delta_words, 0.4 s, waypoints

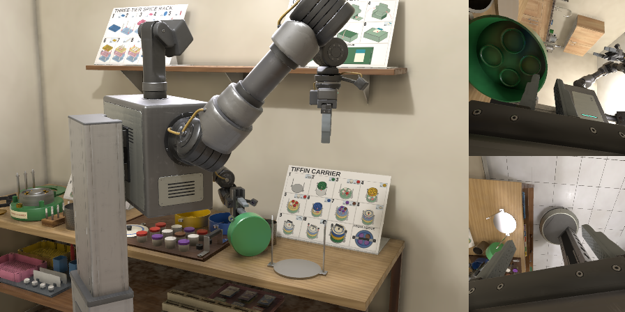R 236 200 1327, 0 100 0, -20 0 -98, 110. L 40 559 1856, 30 3 -95, 1 -100 -3, 26. Camera 715, 0 19 98, 100 0 0

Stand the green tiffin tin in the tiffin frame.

R right 0 L right 10 down 3 near 35 tipnear 2 tipright 1
